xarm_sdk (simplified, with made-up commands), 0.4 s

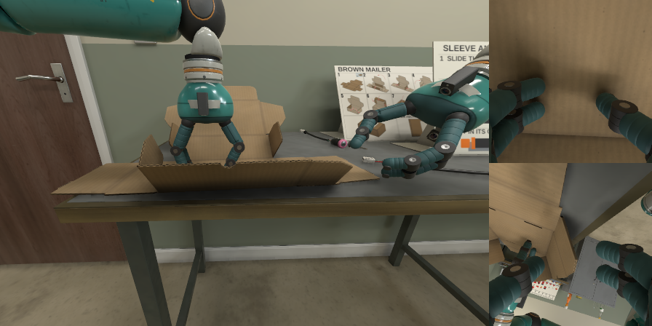R 427 -222 866, -1 79 -61, -90 -27 -34, 44, tips 0 -31 145, 12 30 147, -12 30 146. L 492 37 819, 0 0 -100, 3 -100 0, 44, tips 0 31 145, 12 -30 146, -12 -30 147. Base. Head -4 20. Camera 185 -6 942, 94 -6 -34, -7 -100 0
right.set_servo_cartesian([426.8, -222.3, 866.3, -150.7, 45.4, -51.3])
right.set_gripper_position(298)
right.move_thumb(0.0, -31.3, 145.0)
right.move_index(11.5, 29.8, 147.1)
right.move_middle(-11.5, 30.1, 146.2)
left.set_servo_cartesian([491.9, 37.2, 819.4, -179.7, 0.0, 1.8])
left.set_gripper_position(294)
left.move_thumb(0.0, 30.9, 145.4)
left.move_index(11.5, -29.5, 146.5)
left.move_middle(-11.5, -30.2, 146.5)
base.move(0.0, 0.0, 0.0)
head.move(-3.9, 20.1)

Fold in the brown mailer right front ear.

right.set_servo_cartesian([438.0, -170.4, 859.1, -149.3, 46.1, -48.8])
right.move_thumb(0.0, -31.4, 144.9)
right.move_index(11.5, 30.3, 147.6)
right.move_middle(-11.5, 30.2, 146.2)
left.set_servo_cartesian([492.8, 37.6, 805.2, -179.8, 0.1, 1.8])
left.set_gripper_position(331)
left.move_thumb(0.0, 35.8, 146.5)
left.move_index(11.5, -33.6, 147.5)
left.move_middle(-11.5, -26.3, 147.5)
base.move(0.1, -0.2, 0.0)
